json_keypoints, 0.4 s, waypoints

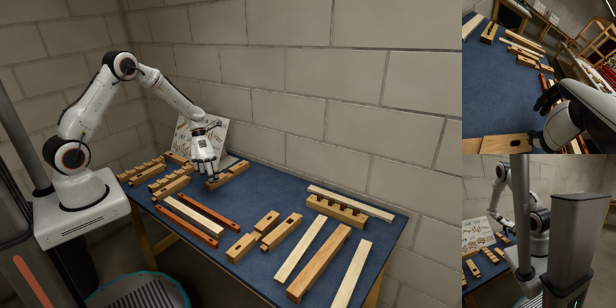R 580 6 96, -1 -1 -100, -32 -95 1, 46, tips 22 32 177, 33 100 178, 9 100 178, -14 57 94, -30 56 84. Base. Camera 96 -1011 804, 45 76 -47, 83 -55 -10
{"arm": {"points": [580.5, 6.6, 216.4, 590.6, 37.0, 96.0, 569.0, -25.8, 96.7], "thumb": [21.8, 32.3, 176.9], "index": [33.5, 100.1, 178.0], "middle": [8.9, 99.8, 178.0], "ring": [-13.8, 57.2, 93.9], "little": [-30.2, 55.8, 84.3]}, "base": [0.0, 0.0, 0.000]}

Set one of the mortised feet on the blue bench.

{"arm": {"points": [659.6, 55.6, 225.2, 656.2, 89.2, 105.4, 664.4, 23.4, 105.1], "thumb": [21.7, 32.3, 176.9], "ring": [-13.9, 56.7, 93.4], "little": [-30.0, 55.8, 83.9]}}
